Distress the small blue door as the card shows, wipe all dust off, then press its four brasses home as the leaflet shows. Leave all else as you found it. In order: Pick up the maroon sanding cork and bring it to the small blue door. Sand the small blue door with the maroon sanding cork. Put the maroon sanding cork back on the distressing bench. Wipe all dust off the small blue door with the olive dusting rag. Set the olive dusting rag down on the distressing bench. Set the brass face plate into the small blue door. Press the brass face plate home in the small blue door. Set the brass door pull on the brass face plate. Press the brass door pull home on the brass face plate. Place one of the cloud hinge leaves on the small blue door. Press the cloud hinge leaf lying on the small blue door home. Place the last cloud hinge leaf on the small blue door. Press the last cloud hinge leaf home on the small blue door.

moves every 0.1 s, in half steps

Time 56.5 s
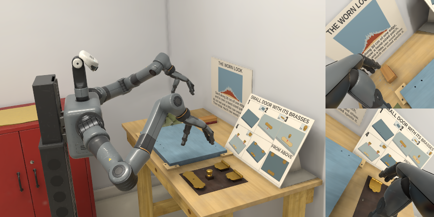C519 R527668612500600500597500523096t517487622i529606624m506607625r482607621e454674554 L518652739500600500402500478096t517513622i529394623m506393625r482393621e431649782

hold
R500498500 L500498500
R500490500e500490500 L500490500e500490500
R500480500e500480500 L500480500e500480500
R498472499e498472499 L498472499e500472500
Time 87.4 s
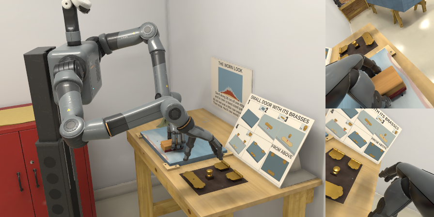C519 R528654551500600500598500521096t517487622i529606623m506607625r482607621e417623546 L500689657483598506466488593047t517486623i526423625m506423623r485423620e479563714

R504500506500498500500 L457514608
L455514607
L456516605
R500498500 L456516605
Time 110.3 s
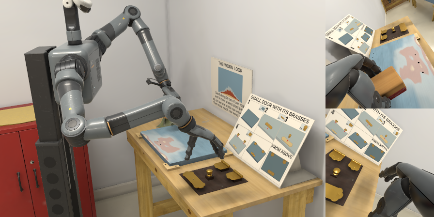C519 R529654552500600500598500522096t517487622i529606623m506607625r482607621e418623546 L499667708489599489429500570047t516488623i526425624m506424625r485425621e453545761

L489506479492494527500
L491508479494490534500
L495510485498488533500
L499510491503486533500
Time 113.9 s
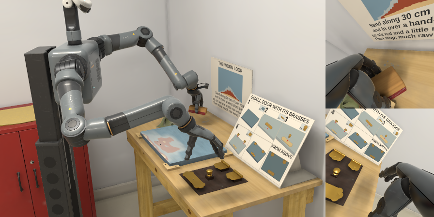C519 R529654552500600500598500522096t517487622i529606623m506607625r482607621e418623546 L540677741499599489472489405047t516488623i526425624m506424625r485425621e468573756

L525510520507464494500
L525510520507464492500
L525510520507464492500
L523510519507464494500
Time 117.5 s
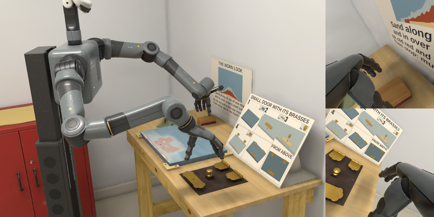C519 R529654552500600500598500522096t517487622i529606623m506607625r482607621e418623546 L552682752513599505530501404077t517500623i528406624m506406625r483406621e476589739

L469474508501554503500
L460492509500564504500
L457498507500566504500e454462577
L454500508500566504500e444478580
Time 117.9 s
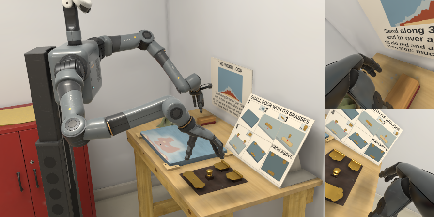C519 R529654552500600500598500522096t517487622i529606623m506607625r482607621e418623546 L544679753512599500486502401078t517500623i528406624m506406625r483406621e468576756

L455500507500564504500e436490579
L456498509500566504500e435488570
L454500508500566504500
L454500508500566504500e432490556
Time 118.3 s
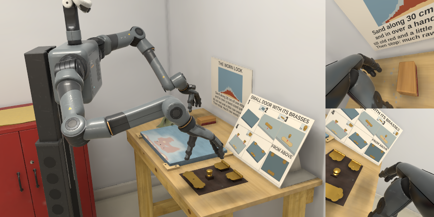C519 R529654553500600500598500522096t517487622i529606623m506607625r482607621e418623546 L534678754508600496441501419078t517500623i528406624m506406625r483406621e455573771

L454500508500566504500e426494554
L456500509501566503500e433492543
L458500510502566501500e435488536
L455500511502566501500e440488529
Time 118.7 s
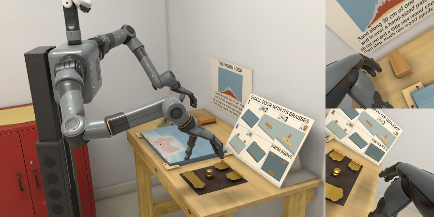C519 R529654553500600500598500522096t517487622i529606623m506607625r482607621e418623546 L525678755503600495410501457078t517500623i528406624m506406625r483406621e441571780

L455500511502566501500
L458500510502566501500
L458500510503566499500
L458500510503562499500
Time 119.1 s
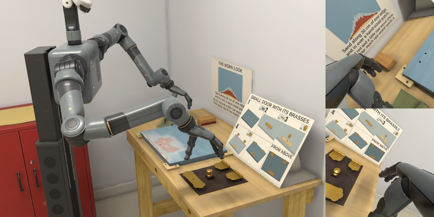C519 R529654552500600500598500522096t517487622i529606623m506607625r482607621e418623546 L515678756502600496400502504078t517500623i528406624m506406625r483406621e429570784

L457502512504560501500
L457502512504562501500
L457500512504564501500
L457498512504566501500
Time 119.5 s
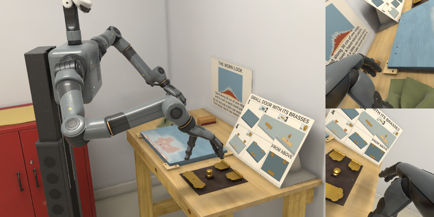C519 R529654552500600500598500522096t517487622i529606623m506607625r482607621e418623546 L505678758500600499413501549078t517500623i528406624m506406625r483406621e420574787

L460498509502564501500
L474500507500542500500
L492500505500516500500
hold
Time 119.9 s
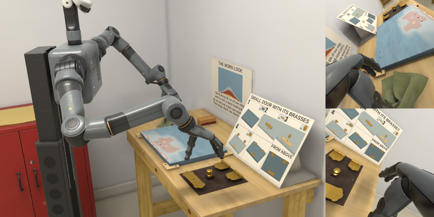C519 R529654552500600500598500522096t517487622i529606623m506607625r482607621e418623546 L499678759500600500433500574078t517500623i528406624m506406625r483406621e418574787

hold
L502530501t500496500i500503500m500501500r500501500
L502560501t500491500i499508500m500507500r501506500
L502570501t500487500i499513500m500512500r501511500e525544496
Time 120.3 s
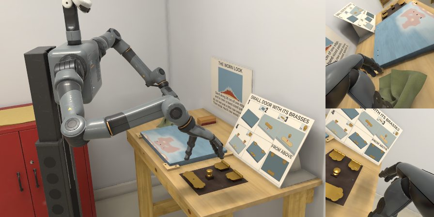C519 R529654552500600500598500522096t517487622i529606623m506607625r482607621e418623546 L499684759500600500433500574071t517496623i528409624m506408625r483408621e420578787

L503564503t500494500i499506500m500512500r501511500e522540498
L502552501t500495500i499506500m500505500r500504500
L498544499r500505500
L498534499t501485499i499510500m500503499r501506500
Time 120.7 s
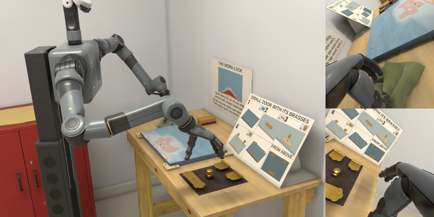C519 R529654552500600500598500522096t517487622i529606623m506607625r482607621e418623546 L500696759500600500433500574053t517488623i527419624m506418625r484417621e424586787

L500526500t500498500i500501500m500501499r500504500
L500516500t501491499i500506499m500505499r501506500
Lt501488498i499508499m500507499r501507500
Lt500492499i500506500m500506500
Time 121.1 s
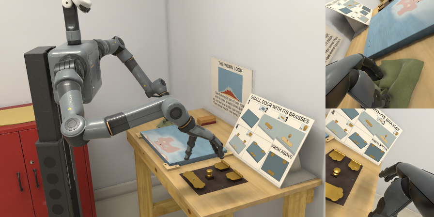C519 R529654552500600500598500522096t517487622i529606623m506607625r482607621e418623546 L500699759500600500432500574038t517479622i526426624m506423624r485425621e425588786

Lt500496500r500505499
Lt500501501i500501500m500502501r500505500
Lt500494500i500505500m500504500
Lt501481495i499512497m500508498r500503500
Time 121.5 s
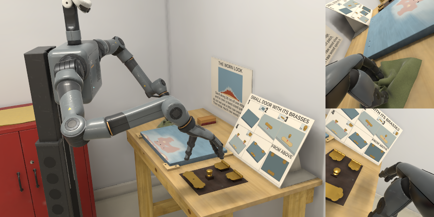C519 R529654552500600500598500522096t517487622i529606623m506607625r482607621e418623546 L500699759500600500432500574029t517474622i526430624m506428624r485431621e425588786

Lt503468488i498520495m500512497r500503500
Lt504470487i498518494m500512497r500504500
Li499514495m500510498r500506500
Lt503480491i499515495m500508499r501506500
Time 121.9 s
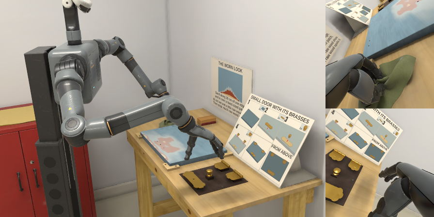C519 R529654552500600500598500522096t517487622i529606623m506607625r482607621e418623546 L500699759500600500432500574001t517457618i525440622m506439622r486436621e425589786

Lt504479490i499517494m500507498r500505500
Lt504478489i498518494m500507498r500504500
Lt504477488i498519493m500508497r500504500
Li498520492
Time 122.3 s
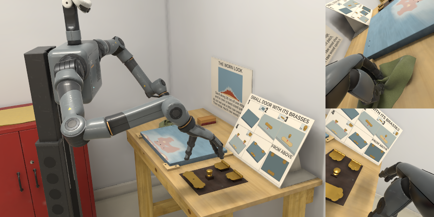C519 R529654552500600500598500522096t517487622i529606623m506607625r482607621e418623546 L500699759500600500432500574000t516456619i525440623m506442622r486442621e425589786

Lt505476488m500508497r500503499
Li498520492m500509497
Lr500502500
Lt505475487i498521492r500502500
Li498522491m500510496r500502500
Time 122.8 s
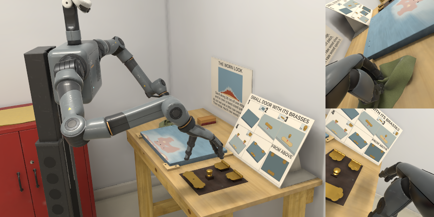C519 R529654552500600500598500522096t517487622i529606623m506607625r482607621e418623546 L500699759500600500432500574000t516457619i525441624m506442623r487444621e425588786

Lt505474486
Lr500502500
Lt506473486i498522491
L499482502
L499444502m500510495
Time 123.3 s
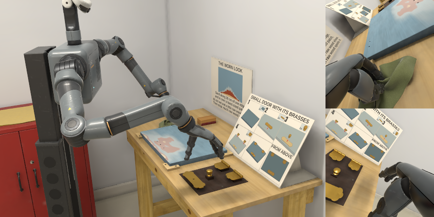C519 R529654552500600500598500522096t517487622i529606623m506607625r482607621e418623546 L500697759500600500432500574000t516456620i525441625m506443624r487447621e424587787

L501414498t506472485i498524489m500511495r500501500
L499406491r500502500
L499422463499500502500m500512495
L499446423497500503500
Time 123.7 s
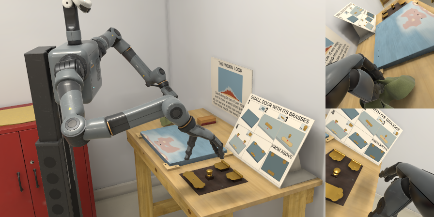C519 R529654552500600500598500522096t517487622i529606623m506607625r482607621e418623546 L500680756500600500432500574000t516456620i525441625m506443624r487448621e420575787

L500474391494500504500
L500492376493500506500t506471484
L499502371495502507500
L500504370496502505500
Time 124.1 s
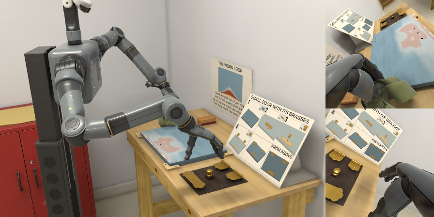C519 R529654553500600500598500522096t517487622i529606623m506607625r482607621e418623546 L499677731496600497433500574000t516456620i525441625m506443625r487449621e427575786

L500514376494500504500
L499528389
L497548422497500503500
L498568465
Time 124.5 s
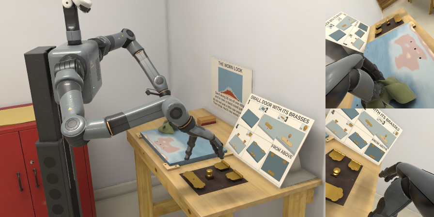C519 R529654552500600500598500522096t517487622i529606623m506607625r482607621e418623546 L499683708494600495433500574000t516456620i525441625m506443625r487449621e442578779

L498568495
R499498504 L499550504
L499528504
hold
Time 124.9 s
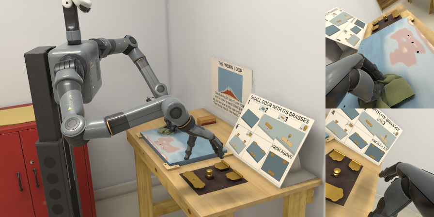C519 R528654553500600500598500522096t517487622i529606623m506607625r482607621e418623546 L499692707494600494433501574000t516456620i525441625m506443625r487449621e444587778

L499516502i498525489
hold
hold
R502500501 L512514468
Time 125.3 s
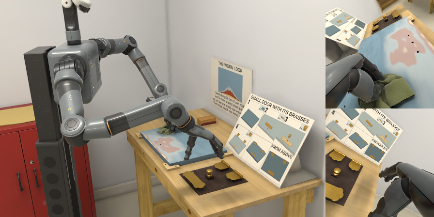C519 R528654553500600500598500522096t517487622i529606623m506607625r482607621e418623546 L499692707494600494433501574000t516456620i525441625m506443624r487449621e444587779

L536510411m500512494r500501500
L553510370
L558510357
L555508358
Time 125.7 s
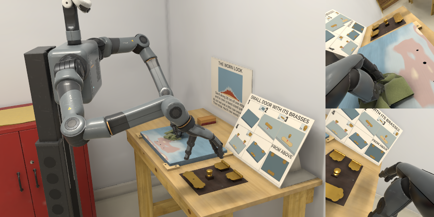C519 R529654553500600500598500522096t517487622i529606623m506607625r482607621e418623546 L509692684494600494433500574000t516456620i525441625m506443624r487449621e465583761

L552508361
L550508361
L545508359
L511508425
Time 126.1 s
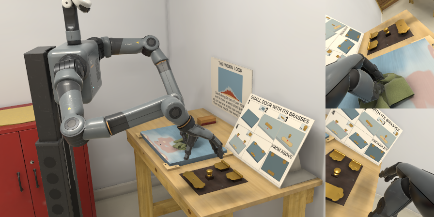C519 R528654553500600500598500522096t517487622i529606623m506607625r482607621e418623546 L520692655493600494433500574000t516456620i525441625m506443624r487450621e479583732

R504504500 L464508538
L437508622
L432510654
L437510656
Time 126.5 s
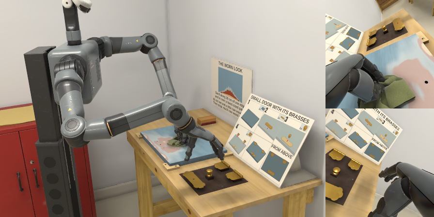C519 R529654552500600500598500522096t517487622i529606623m506607625r482607621e418623546 L511692671494600494433501574000t516456620i525441625m506443625r487449621e473581748

L439510650
L436510643
L430510636
R499498497 L450510577
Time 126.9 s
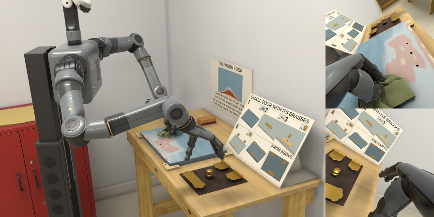C519 R529654552500600500598500522096t517487622i529606623m506607625r482607621e418623546 L498692700495600494432501574000t516456620i525441625m506443625r487449621e450584775

L492510476
L527510393e614478406
L552510357e633472366
R507510492 L561508348e614480355
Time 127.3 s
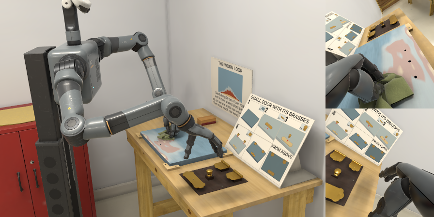C519 R529653553500600500598500522096t517487622i529606623m506607625r482607621e418623546 L501692685494600493432501574000t515456620i525441625m506443624r487450621e464580761

L559508349e588494351
L552508355e566504352
L547508351
L530508379
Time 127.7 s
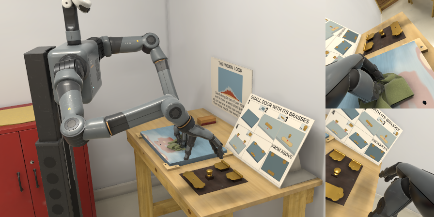C519 R528654553500600500598500522096t517487622i529606623m506607625r482607621e418623546 L513692654493600494433500574000t516456620i525441625m506443624r487450621e479579731

L489508479
L453508581
R502496507 L438508637
L437510650e452506634
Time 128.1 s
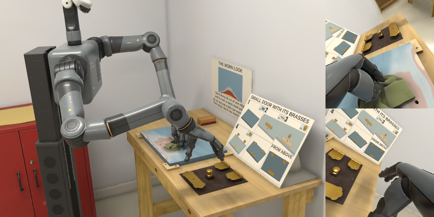C519 R529654551500600500598500522096t517487622i529606623m506607625r482607621e418623546 L507692661494600495433500574000t516456620i525441625m506443625r487450621e477578739

R501496509 L440510648e436504636
L442510638e419512630
L443510635
R500502496 L442510632
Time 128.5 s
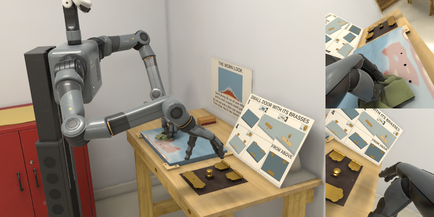C519 R529654552500600500598500522096t517487622i529606623m506607625r482607621e418623546 L495692690495600494432501574000t516456620i525441625m506443625r487450621e460579766

L444510620
R499498504 L447510608
L459510574
L485510505
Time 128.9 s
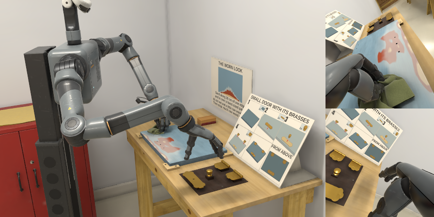C519 R528654553500600500598500522096t517487622i529606623m506607625r482607621e418623546 L485692710495600493433501574000t516456620i525441625m506443625r487450621e435584783

L510510444e574488464
L525510417e600484444
L538510399e616486420
L546510378e623492394
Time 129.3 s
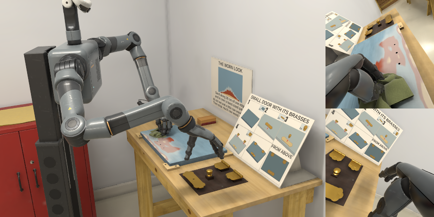C519 R529654553500600500598500522096t517487622i529606623m506607625r482607621e418623546 L489692694494600493432501574000t515456620i525442625m506443624r487450621e453581773

L552510368e614496378
L553508364e597502372
L556508363e577506369
L555508360e561508365
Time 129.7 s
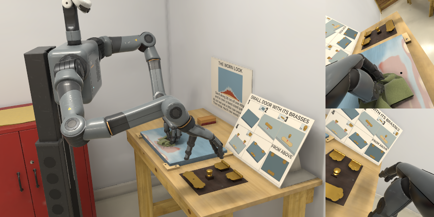C519 R529654553500600500598500522096t517487622i529606623m506607625r482607621e418623546 L501692667493600494433500574000t515456620i525442625m506443624r487450621e474580747

L554508362e544512365
L551508363e529514366
L548508362e516520367
L538508371e503522379
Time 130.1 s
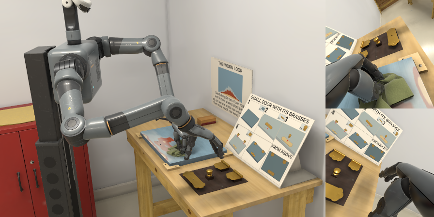C519 R529654553500600500598500522096t517487622i529606623m506607625r482607621e418623546 L512692638493600495433499574000t515456620i525442625m506443624r487450621e481581718

L499508463e501508464
L455508573e501496571
L437508641e493492632
R500494511 L433510661e479498646
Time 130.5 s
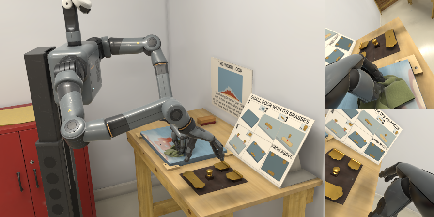C519 R529655551500600501598500522096t517487622i529606623m506607625r482607621e418623546 L507692644494600495433500574000t516456620i525441625m506443624r487450621e480579725

L437510658e462502646
R502502501 L437510651e445504646
L437510650e424506645
R501502498 L437510650e406508638
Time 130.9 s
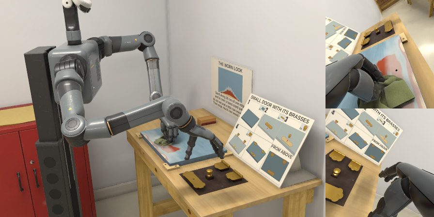C519 R529654552500600500598500522096t517487622i529606623m506607625r482607621e418623546 L494692675495600494432501574000t516456620i525441625m506443624r487450621e468579756

R498498499 L437510651e386510628
R499498502 L437510651
L445510625
L457510593
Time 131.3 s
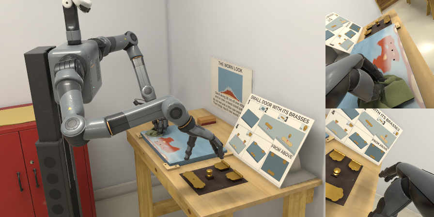C519 R529654553500600500598500522096t517487622i529606623m506607625r482607621e418623546 L482691703495600493432501574000t515456620i525441625m506443624r487450621e442581780

L464512572
L467512571
L475510550
L492510504
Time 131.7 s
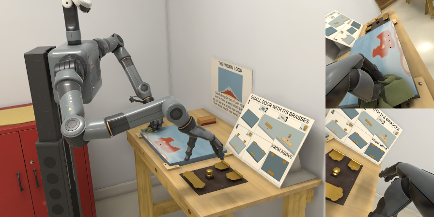C519 R529654552500600500598500522096t517487622i529606623m506607625r482607621e418623546 L476691715495600494433501574000t515456620i525441625m506443624r487450621e423585787

L510512461
L520510441e585490472
L521510439e578496469
L524510426e584506459
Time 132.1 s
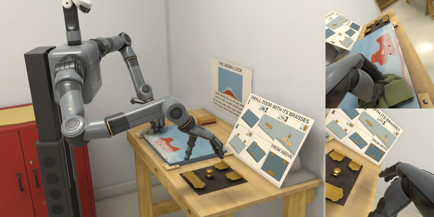C519 R529654552500600500598500522096t517487622i529606623m506607625r482607621e418623546 L479692706494600494432501574000t515456620i524442625m506443624r487450621e437582782

L538510393e613510433
L552510366e633512402
L562510352e628512381
L562510346e612510367
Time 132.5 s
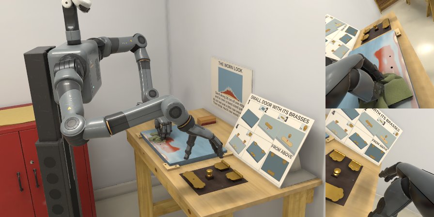C519 R529654553500600500598500522096t517487622i529606623m506607625r482607621e418623546 L489692680494600494433500574000t515456620i524442625m506444624r487450621e462584764

L560508347e590510363
L558508351e570510360
L558508351e553510353
L559508349e535512351
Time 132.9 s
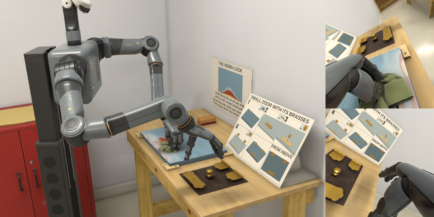C519 R528654553500600500598500522096t517487622i529606623m506607625r482607621e418623546 L502692649493600494433500574000t515456620i524442625m506443624r487450621e478584734

L554508345e518516349
L542508366e503518373
L520506424e497512428
L505506476e498510478
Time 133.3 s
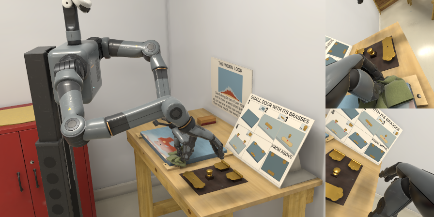C519 R529654552500600500598500522096t517487622i529606623m506607625r482607621e418623546 L511692623493600495433499574000t515456620i525442625m506443624r487450621e480585709

L501506503e500510500
R502498507 Le500508506
hold
hold
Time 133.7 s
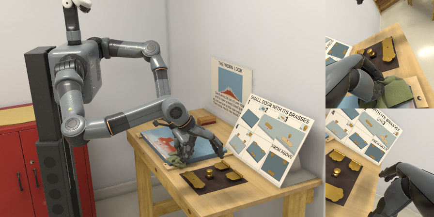C519 R529654553500600500598500522096t517487622i529606623m506607625r482607621e418623546 L511692623494600494433500574000t515456620i525442625m506443624r487450621e480585709

hold
L472508564
L444508626e498498625
L433508656e484500650
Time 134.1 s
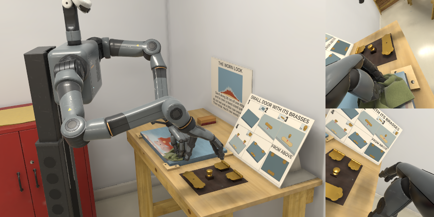C519 R529654552500600500598500522096t517487622i529606623m506607625r482607621e418622546 L506692634494600495433500574000t515456620i525442625m506443624r487450621e480585722

L434510659e468502648
L435510657e452500644
L436510653
R500502496 L437510651
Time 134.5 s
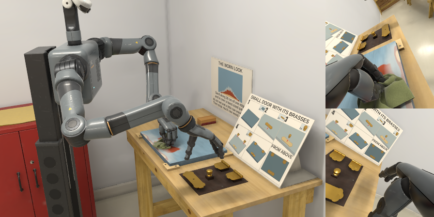C519 R529654553500600500598500522096t517487622i529606623m506607625r482607621e418623546 L492692666495600494432501574000t516456620i525442625m506443624r487450621e470584753

L437510656
L436510660e378492619
L437510651
L450510616
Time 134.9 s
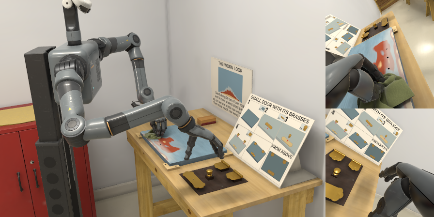C519 R529654552500600500598500522096t517487622i529606623m506607625r482607621e418623546 L481692693495600493433501574000t516456620i525442625m506443624r487450621e445583778

L465510577
L473512554
L476510553
L474510557
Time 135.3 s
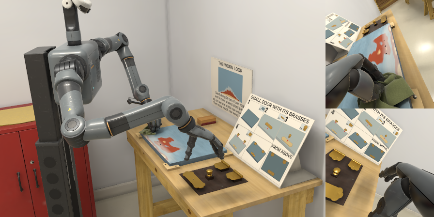C519 R529654552500600500598500522096t517487622i529606623m506607625r482607621e418623546 L473692709495600494433501574000t516456620i525442625m506443624r487450621e429583785

L473512554
L486510520
R501500503 L503510482
R504502500 L514510456
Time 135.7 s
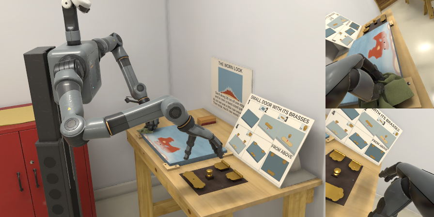C519 R528653553500600500598500522096t517487622i529606623m506607625r482607621e418623546 L470692714495600494432501574000t515456620i525442625m506443624r487450621e424583787

R505504498 L519510449
L516510451
L515510450e559510475
L528510421
